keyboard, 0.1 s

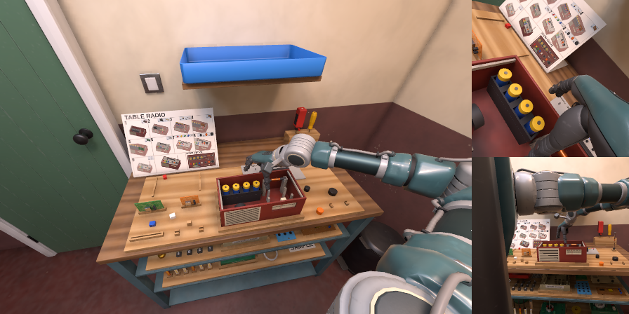R 77 476 454, -10 99 4, -62 -9 78, 96, tips 15 -10 124, 23 101 126, 6 104 125, -10 40 66, -21 39 59. Base. Head -31 40. Camera 629, 0 64 77, 100 0 0

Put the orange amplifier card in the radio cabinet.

> a21 r4 s4 i1 e2 x21 thumb 0 -2 1 index 1 -1 1 middle 0 -2 0
